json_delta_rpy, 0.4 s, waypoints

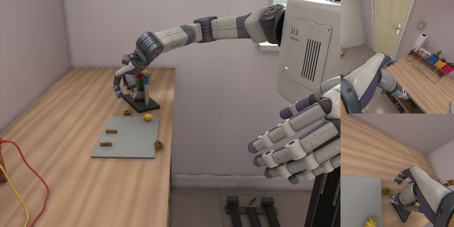R 535 -425 78, -1 0 -100, 67 -74 0, 41, tips 15 19 124, 23 75 125, 7 74 125, -10 40 66, -21 39 59. L 432 368 325, 53 -58 -62, -73 -68 1, 96, tips 15 12 123, 21 -106 124, 4 -106 125, -13 -107 122, -28 -104 102. Base. Camera 650 683 513, -22 -88 -42, -97 25 0

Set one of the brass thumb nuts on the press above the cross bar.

{"right": {"position": {"x": 0.2, "y": 0.7, "z": -60.4}, "rotation": {"roll": 0.0, "pitch": -0.1, "yaw": -4.2}, "thumb": {"thumb_x": -0.1, "thumb_y": 0.1, "thumb_z": 0.0}, "index": {"index_x": 0.0, "index_y": -0.2, "index_z": 0.0}, "middle": {"middle_x": 0.0, "middle_y": -0.1, "middle_z": 0.0}, "ring": {"ring_x": -0.1, "ring_y": -0.1, "ring_z": -0.1}, "little": {"little_x": 0.3, "little_y": 0.0, "little_z": 0.1}}, "left": {"position": {"x": -0.3, "y": -0.1, "z": 0.3}}, "base": {"forward": 0.0, "left": -0.1, "turn_left": 0.0}}
